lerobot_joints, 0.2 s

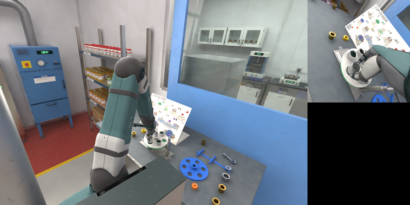R joints 56 21 129 -8 -1, 342 -386 126, -1 -1 -100, 57 -82 0, 20, tips 16 22 124, 15 69 125, 7 44 63. Torso joints 718. Base. Camera -281 113 729, 71 -58 -40, -62 -78 5
{"j1.pos": 55.6, "j2.pos": 21.2, "j3.pos": 129.3, "j4.pos": -7.6, "j5.pos": -0.9, "grip.pos": 21, "thumb_x.pos": 15.6, "thumb_y.pos": 21.7, "thumb_z.pos": 124.4, "index_x.pos": 15.1, "index_y.pos": 68.9, "index_z.pos": 125.5, "middle_x.pos": 6.6, "middle_y.pos": 44.4, "middle_z.pos": 63.2, "t1.pos": 717.8, "forward.pos": 0.0, "left.pos": 0.0, "turn_left.pos": 0.0}

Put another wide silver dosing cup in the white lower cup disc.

{"j1.pos": 55.5, "j2.pos": 22.4, "j3.pos": 129.6, "j4.pos": -9.3, "j5.pos": -3.0, "grip.pos": 5, "thumb_x.pos": 16.3, "thumb_y.pos": 31.8, "thumb_z.pos": 122.7, "index_x.pos": 16.4, "index_y.pos": 58.4, "index_z.pos": 123.2, "middle_x.pos": 6.6, "middle_y.pos": 44.4, "middle_z.pos": 63.2, "t1.pos": 717.8, "forward.pos": 0.0, "left.pos": 0.0, "turn_left.pos": 0.0}
